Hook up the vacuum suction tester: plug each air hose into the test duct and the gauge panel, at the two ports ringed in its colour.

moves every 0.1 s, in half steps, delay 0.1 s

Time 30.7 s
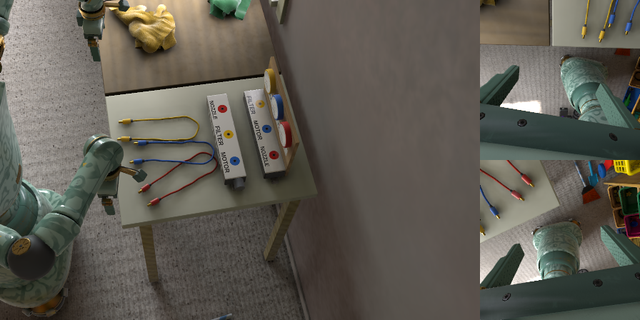C562 R448853408500600499501499400110e420791342 L428836518500600499501499400110e376791568

hold
B501500501
B503501502
R500500500 L500500500 B507502504
B510502506
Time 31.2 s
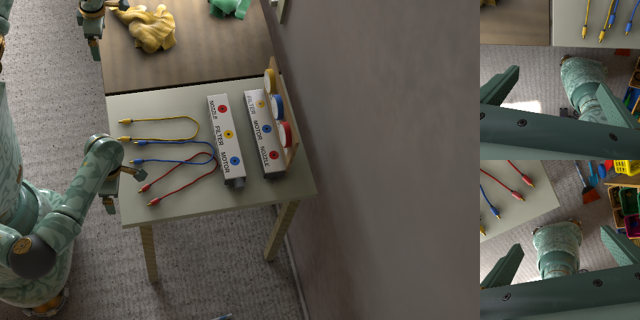C562 R449853408500600499502499400110e421791343 L428836519500600499501499400110e376791568

B513503509
B516504511
R498498500 B519505513
B522505514
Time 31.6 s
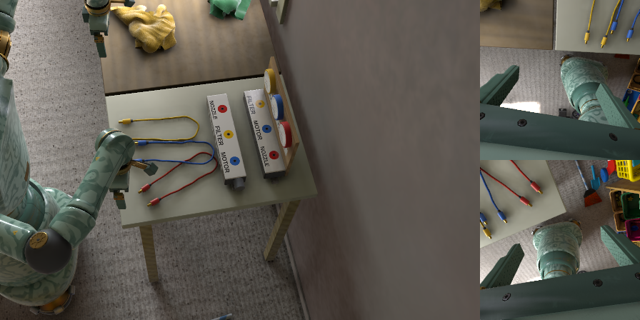C562 R456853413500600499505499400110e429791346 L432836523500600499504499400110e378791570

B524505515
B525506516
B526507517
B527507518
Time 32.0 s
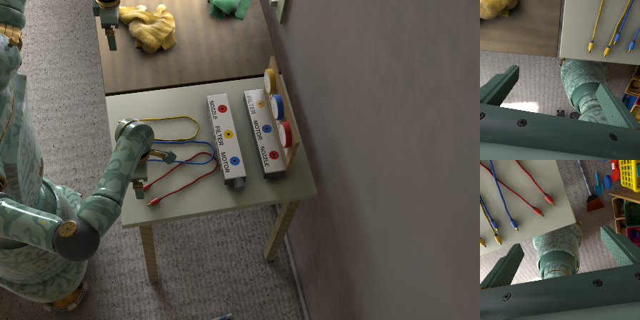C562 R465853420500600499508499400110e442791353 L438836529500600499508499400110e382791575

B528506518
B528506518
B526506517
B525507517
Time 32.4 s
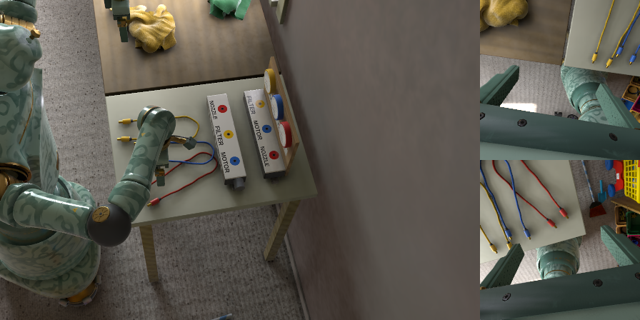C562 R479853431499600499514499401110e457791361 L445836538500600499514499401110e386791580

B524506516
B523505515
B520505513
L498498498 B517504511
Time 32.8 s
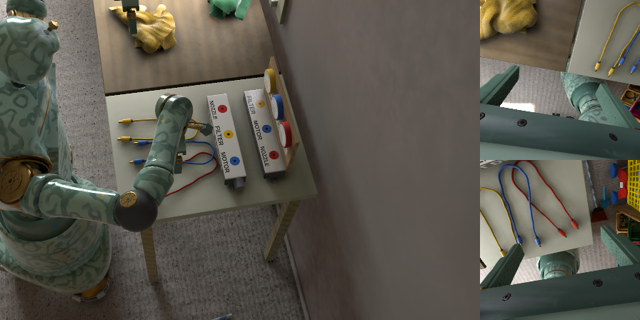C562 R489853440500600499519499402110e471791370 L450836546500600499518499402110e389791585

B514503509
B512503508
B508502506
B505501503
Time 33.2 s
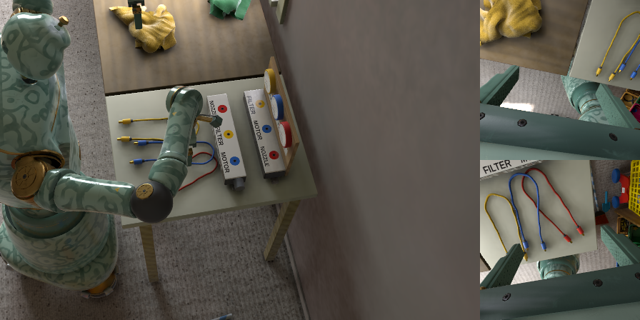C562 R494853446500600499521499402110e479791376 L453836550500600499521499402110e391791588

hold
hold
hold
hold
R486498492498502508460 L510520488500500500460e518510503
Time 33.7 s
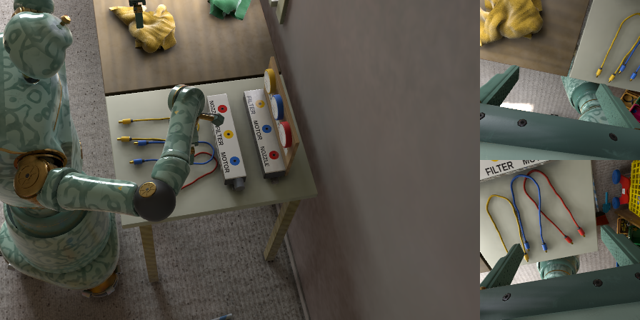C562 R495853446500600499522499402110e481791377 L453836551500600499521499402110e392791589

R470498483495502518460 L521540473500500500460e538520503
R456512485495504528460 L529558455500500500460e552518499
R446528494495506534464 L534566441500500500465e564508490
R438546508493506536500 L536570433
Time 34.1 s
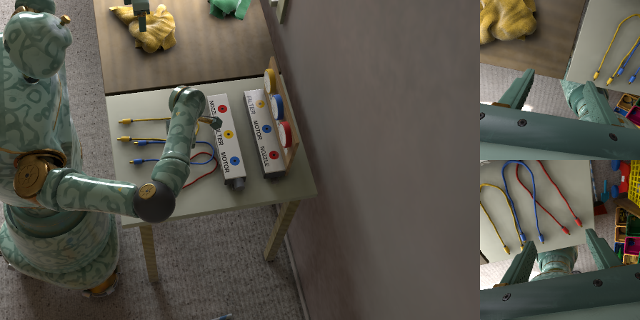C562 R490854444489599497520499402070e481792376 L457843546499600499521499402064e399793589

R435560522493504536500 L536568429
R437572534495504536500 L532566427498502506500
R441578540495506534500 L528564425496506514500
R447580543495506534500 L524562427495506524500
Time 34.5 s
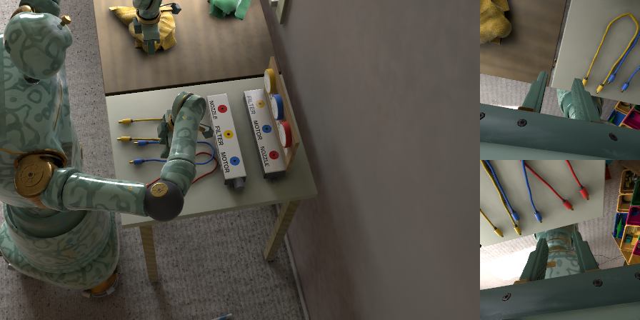C562 R477866448463593493517500401035e486802382 L464858531497600499521500402035e415793583

R451580545497506534500 L520560433495508530500
R455580545497506534500 L514558440493508532500
R459576541497506532500 L509552450493508532500
R469566531499504522500 L505542466495506526500
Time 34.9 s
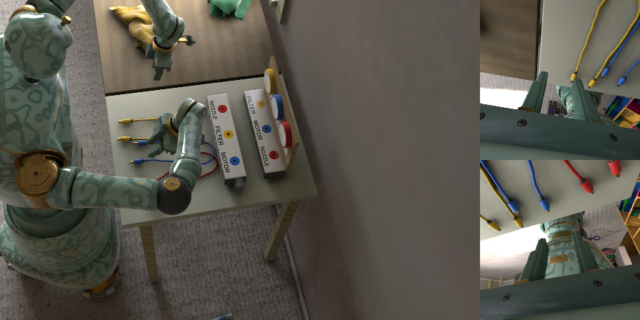C562 R467882457442581492513500401035e489819393 L468870517477597496516500401035e435797572

R481554519500502510500 L503530482497504518500
R492530510 L498514492500502508500
L498504498
L500500500500500500500
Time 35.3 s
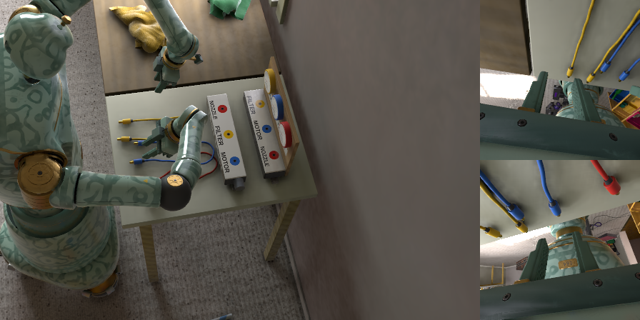C562 R462894462433574492511500401035e489829399 L469877512463593495512500401035e443801565

hold
R500500500
L498500500
R498512500e502516498 L498510500e502510502
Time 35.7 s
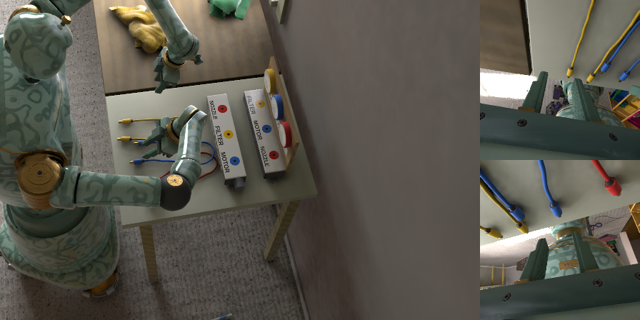C562 R462894462433574493511500401035e489829399 L469877512462593495512500401035e443802565

R498528500e506540494 L500528500e508528504
R500540500e512558492 L502540500e512542508
R502538500e514556492 L502538500e510542510
R500524500e510540492 L498524500e506528508
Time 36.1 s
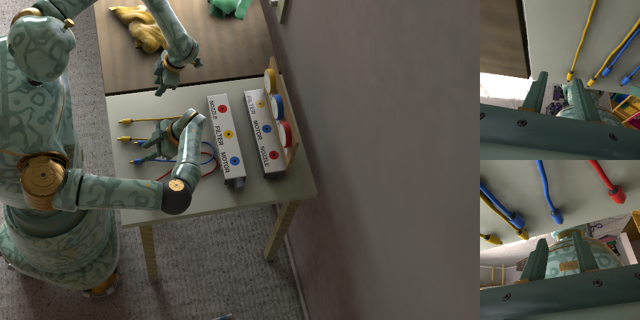C562 R462899462433574493511500401035e490836399 L469883512462593495512500401035e445807566

L496506498
hold
hold
hold
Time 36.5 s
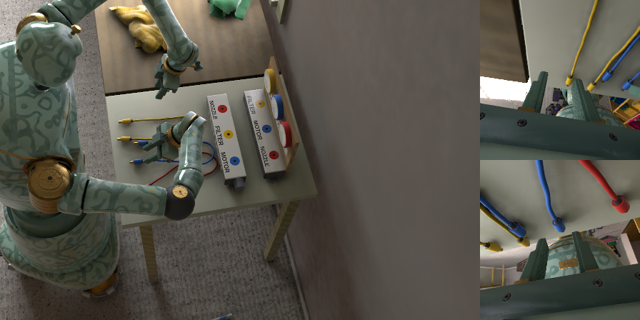C562 R462902463434574493511500401035e491841398 L469885512463593496512500401035e445810567

hold
R484510498500498504500
R470524497500494510500
R466540495500494510500
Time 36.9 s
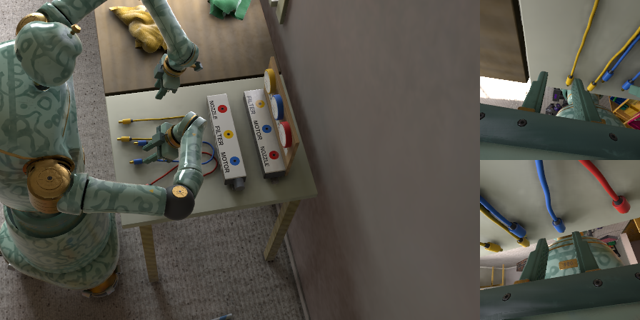C562 R462902463433574493511500401035e491842398 L469886512463593495512500401035e445810567

R474548497500496508500
R484542498
R492528498
R498512500
